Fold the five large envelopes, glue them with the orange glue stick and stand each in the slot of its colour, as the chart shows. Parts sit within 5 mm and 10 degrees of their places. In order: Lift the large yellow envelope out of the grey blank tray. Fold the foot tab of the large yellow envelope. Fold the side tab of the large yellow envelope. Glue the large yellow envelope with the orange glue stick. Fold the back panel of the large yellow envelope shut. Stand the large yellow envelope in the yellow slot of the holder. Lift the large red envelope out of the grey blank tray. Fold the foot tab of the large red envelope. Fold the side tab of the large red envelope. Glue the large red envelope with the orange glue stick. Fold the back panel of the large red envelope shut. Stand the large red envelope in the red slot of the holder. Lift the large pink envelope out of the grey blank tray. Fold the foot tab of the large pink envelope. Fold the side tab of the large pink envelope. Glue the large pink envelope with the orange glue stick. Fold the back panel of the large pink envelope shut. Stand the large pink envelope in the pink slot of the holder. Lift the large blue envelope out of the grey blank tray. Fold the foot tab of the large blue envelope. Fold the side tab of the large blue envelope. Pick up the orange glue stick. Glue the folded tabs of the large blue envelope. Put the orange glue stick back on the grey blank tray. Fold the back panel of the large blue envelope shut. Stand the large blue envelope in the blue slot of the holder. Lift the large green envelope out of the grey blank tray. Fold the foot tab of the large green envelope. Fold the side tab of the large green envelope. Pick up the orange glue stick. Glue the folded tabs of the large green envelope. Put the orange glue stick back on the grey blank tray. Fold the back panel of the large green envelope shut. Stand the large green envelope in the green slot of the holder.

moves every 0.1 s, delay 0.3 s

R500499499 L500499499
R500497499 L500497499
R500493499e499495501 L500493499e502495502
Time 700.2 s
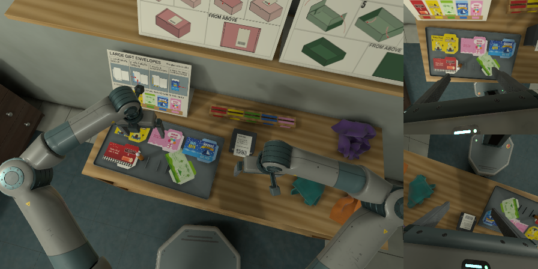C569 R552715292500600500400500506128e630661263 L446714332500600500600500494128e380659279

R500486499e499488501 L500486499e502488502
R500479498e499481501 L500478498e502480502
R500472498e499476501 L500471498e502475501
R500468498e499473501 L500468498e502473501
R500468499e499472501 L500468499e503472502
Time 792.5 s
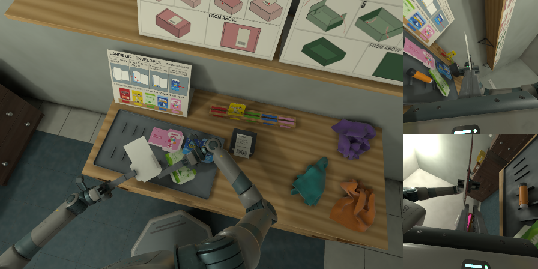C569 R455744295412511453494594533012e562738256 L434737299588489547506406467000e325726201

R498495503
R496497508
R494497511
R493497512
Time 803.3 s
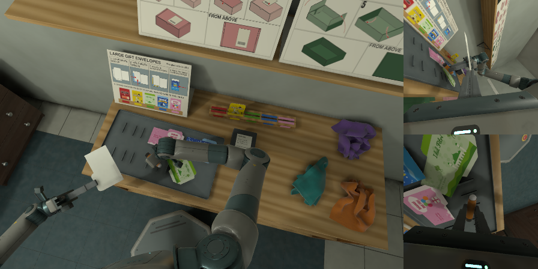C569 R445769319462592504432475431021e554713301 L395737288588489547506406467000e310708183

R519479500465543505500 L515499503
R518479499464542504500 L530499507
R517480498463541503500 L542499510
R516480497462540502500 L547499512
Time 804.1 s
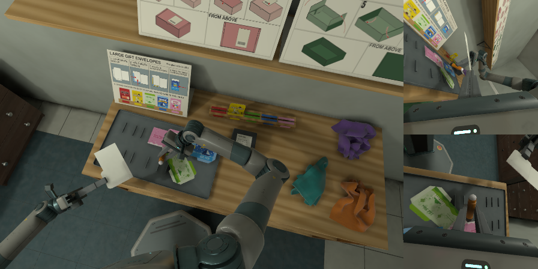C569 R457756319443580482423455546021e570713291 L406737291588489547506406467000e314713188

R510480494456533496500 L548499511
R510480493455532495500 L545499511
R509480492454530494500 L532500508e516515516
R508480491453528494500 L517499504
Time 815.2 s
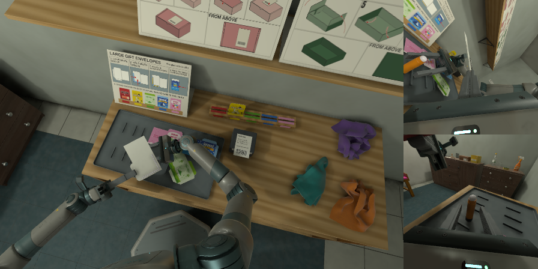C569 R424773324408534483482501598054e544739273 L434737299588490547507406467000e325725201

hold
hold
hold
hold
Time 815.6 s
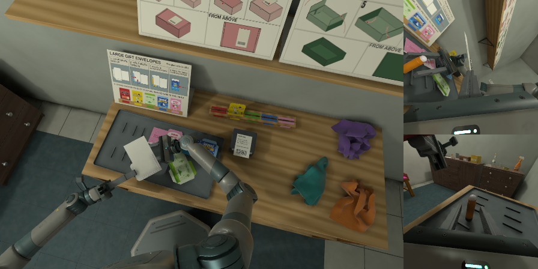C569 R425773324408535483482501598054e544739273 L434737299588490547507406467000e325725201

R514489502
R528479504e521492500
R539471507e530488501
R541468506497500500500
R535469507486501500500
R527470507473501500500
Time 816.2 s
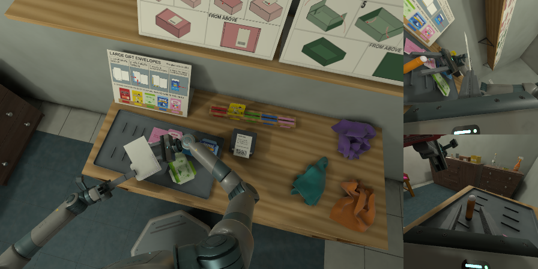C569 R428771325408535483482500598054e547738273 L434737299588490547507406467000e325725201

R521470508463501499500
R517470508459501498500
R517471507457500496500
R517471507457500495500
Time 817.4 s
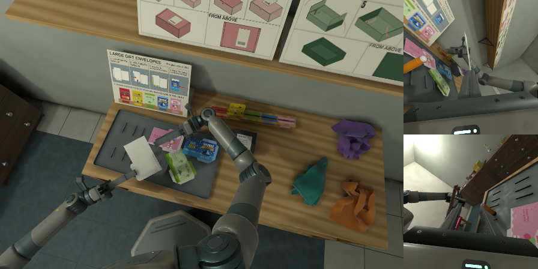C569 R450743333411513456491589545054e555723291 L434737299588490547507406467000e325725201

R463483471
R482465473
R502460471
R513468466
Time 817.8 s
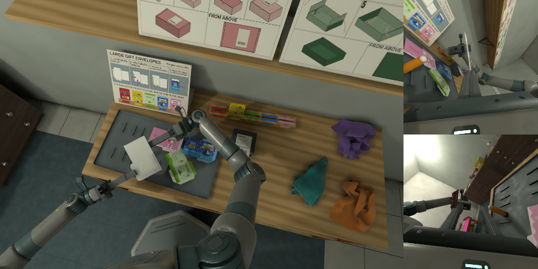C569 R438741326413510452493594533054e549725291 L434737299588490547507406467000e325725201

R523487460e533502475
R530503460
R538512474
R542514490
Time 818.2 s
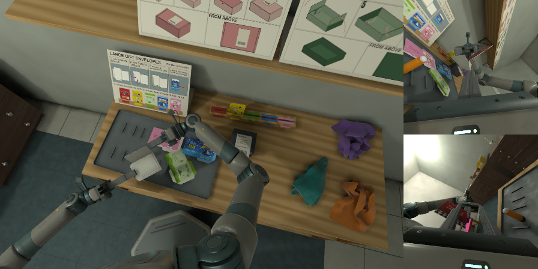C569 R435731317412511453494594533054e555724289 L434737299588490547507406467000e325725201

R532510501
R518505502500499501460
R507502501500500501460
R502500499500500500460
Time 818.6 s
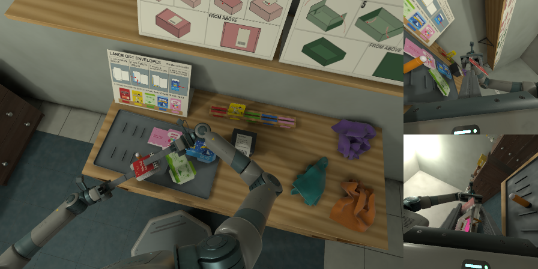C569 R446733307412511453494594533054e566724280 L434737298588490547507406467000e324725201

R500499499500500500484
hold
R500499499
hold
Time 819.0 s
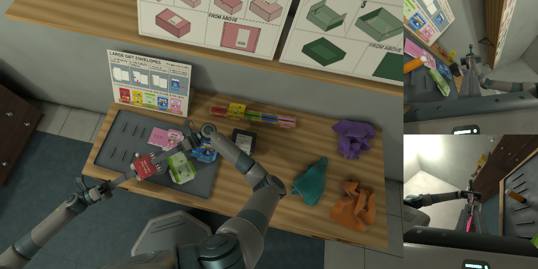C569 R450735308412510453493594533010e568724278 L434737299588490547507406467000e324725201

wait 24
R499500499
hold
hold
R500500498500500500528
hold
hold
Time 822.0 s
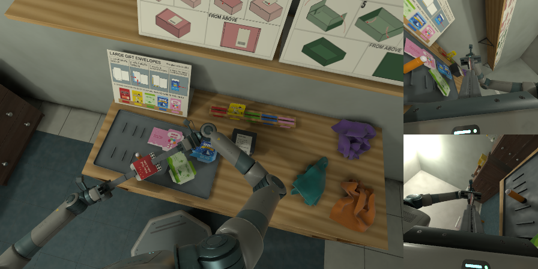C569 R450735308412510453493594533002e568724278 L434737299588490547507406467000e324725201

R500499499
R495501492500500500506
R486505478
R477509465500500500506
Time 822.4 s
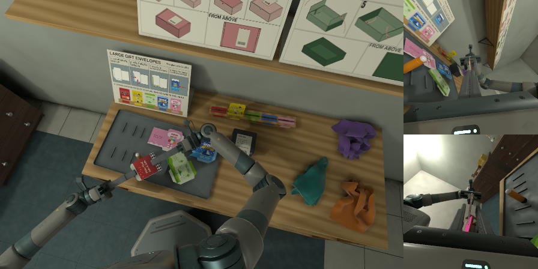C569 R450735308412510453493594533030e568724278 L434737299588490547507406467000e324725201

R472511457
R476510462
R485506476
hold
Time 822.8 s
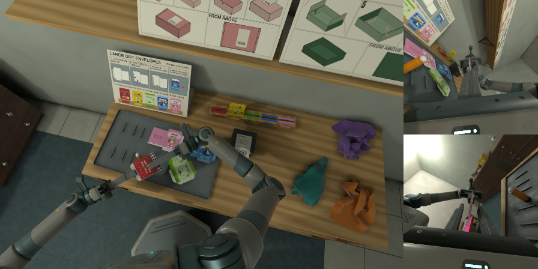C569 R447736303412510453493594533042e567726276 L434737299588490547507406467000e325725201

R498500496
hold
hold
R500499499501500500460
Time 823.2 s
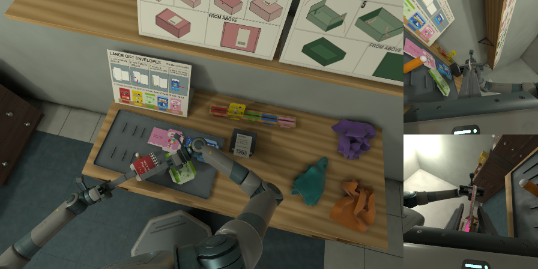C569 R440739293412510453493594533042e566729272 L434737299588490547507406467000e325725201

R500499499501500500460
R501500499500500500479
hold
hold
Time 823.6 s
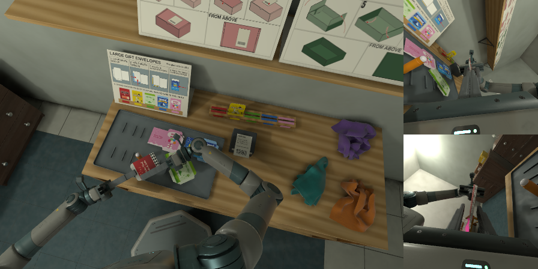C569 R440739293412510453493594533021e566729272 L434737299588490547507406467000e325725201

hold
hold
hold
hold
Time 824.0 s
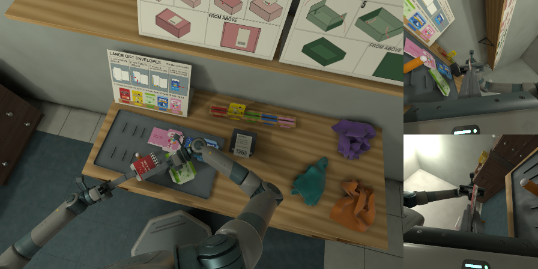C569 R440739293412510453493594533002e566729272 L434737299588490547507406467000e324725201

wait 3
B500500498
B500500491
B500500481
B500500471
B500500462
B500500453
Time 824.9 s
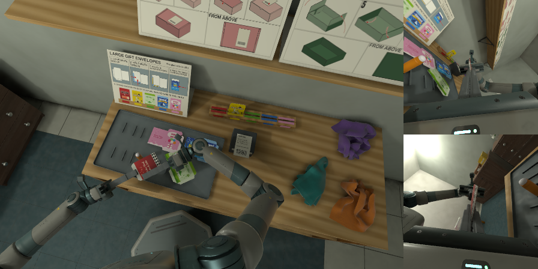C569 R442739294412510454493594533002e567729271 L436737299589490545507406467000e324725202

B500500445
B500500438
B500501433
B500501428
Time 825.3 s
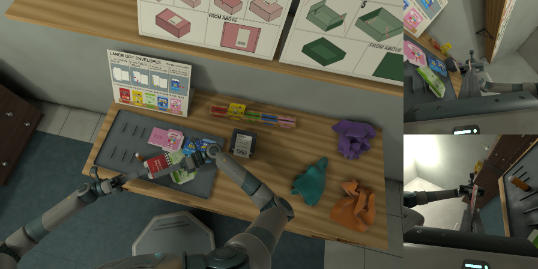C569 R455739295406510466497594534002e575729259 L449737301594490534502406466000e326725217

R500499499 B500500424
B500500421
B500500420
B500500420
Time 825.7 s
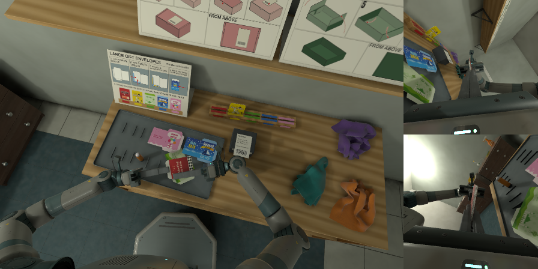C569 R476739294401510486504594533002e585729234 L471737301599490513495406466000e333725244

B500500422
B500501424
B500501428
B500500433
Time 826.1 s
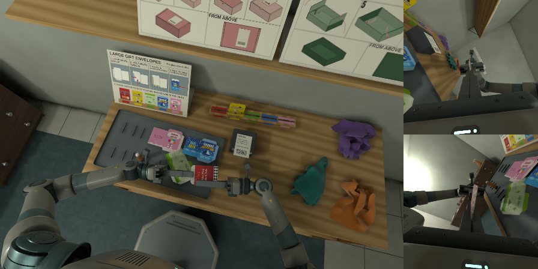C569 R499739287401510510512594531002e591729203 L497737295599490489487406468000e349725273

B501500440
B501500447
B500500455
B500500464
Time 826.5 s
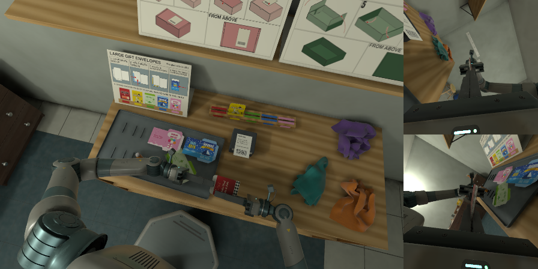C569 R518739277406510531519594528002e590729174 L518737285594490468481406472000e369725295

B500500473
B500500483
B500500492
hold
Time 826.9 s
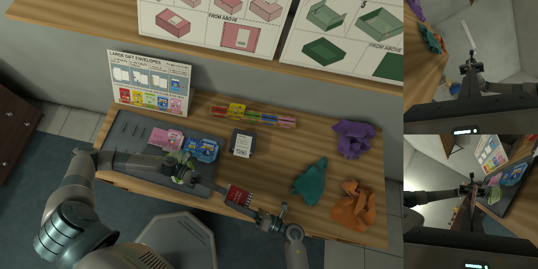C569 R528739269410510543522594525002e586729156 L529737277590490457477406475000e384725307

hold
R499499499500500500524
hold
hold
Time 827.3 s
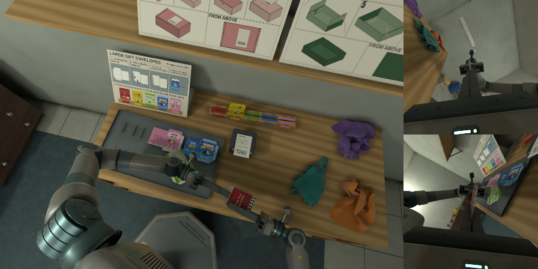C569 R530739267411510545523594525002e584729152 L531737276589490455477406475000e388725310

hold
R502499498
R518497490
R538495480
R555494471
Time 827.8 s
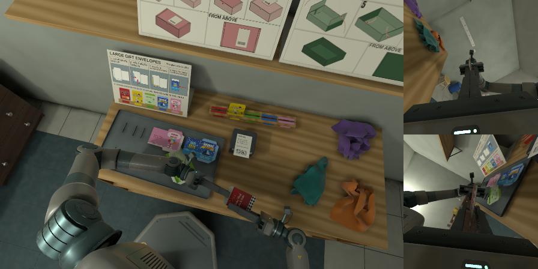C569 R530739267411510545523594525026e584729152 L531737276589490455477406475000e388725310

R562493467500500500503
R563491465
R561488465501500500511 L499499501502500500500
R554479463 L496497511513501497500
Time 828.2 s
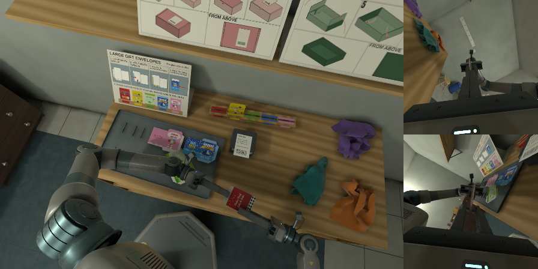C569 R542738261411510545523594525026e587725148 L531737276589490455477406475000e388725310

R545472463500499499500 L493495523527501494500
R530475472 L490493533538502492500
L488493538543503491500
L488493540545504490500
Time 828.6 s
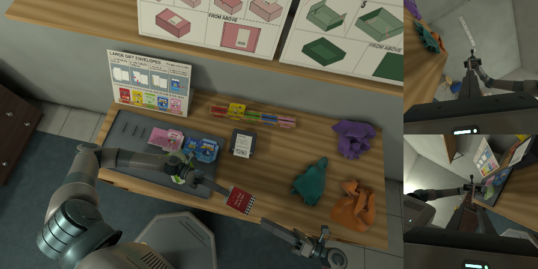C569 R562734250412510546523594525040e593717140 L530737277588492454475408468000e388725311

L489494541545506490500
L490495540545507490500e498468524
L490496540545509490500e499471522
L491496539544511491500e501473520
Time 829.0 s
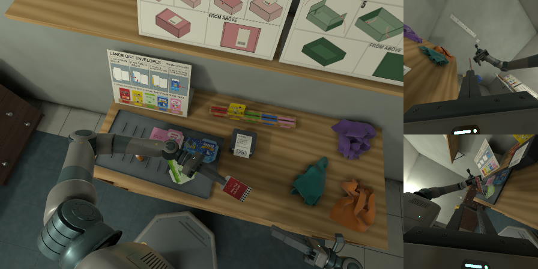C569 R568729244411511545524594525040e596711135 L527735289586506450465436431000e386714321

R499499499 L491497540544512491500
L492497540543514491500
L492498540543515492500
L493499539543517492500
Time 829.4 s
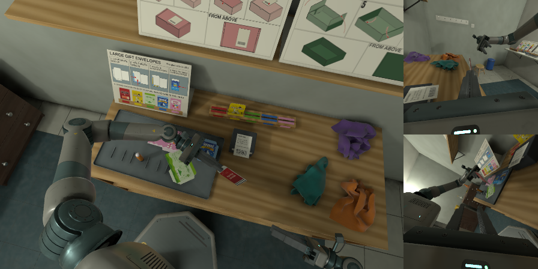C569 R568729244411511545524594525040e597711135 L524733302583523448452481414000e385704328

L494500539542519493500
L494501539541521493500
L495501539540522494500
L495502539539524495500
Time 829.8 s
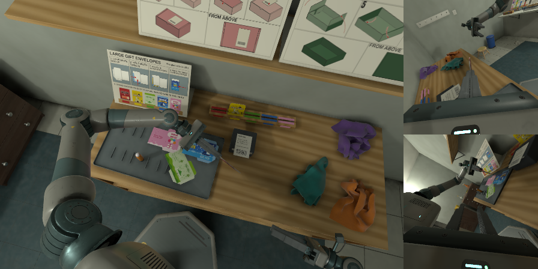C569 R568729244411511545524594525040e597711135 L522733316577540450438527426000e386696334

L496503539539525496500
L497503538537527497500
L497504538537528498500
L497504538535530499500
